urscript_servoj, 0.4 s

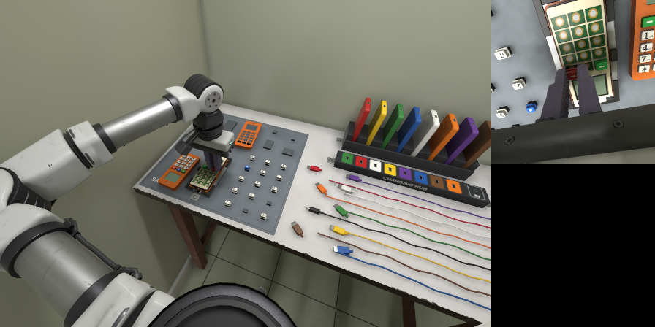R joints -53 97 85 115 82 92 154, 681 -40 41, 0 0 -100, 60 80 0, 11. Torso joints 524. Base. Camera 247 -20 513, 66 -17 -74, -25 -97 0
servoj([-0.9210, 1.6943, 1.4835, 2.0057, 1.4225, 1.5971, 2.6887])
rq_move(228)
set_torso([0.524])
set_base([0.000, 0.000, 0.0000])

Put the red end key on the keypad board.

servoj([-0.9222, 1.6870, 1.4949, 2.0100, 1.4336, 1.5898, 2.6870])
rq_move(203)
set_base([0.000, 0.000, 0.0002])
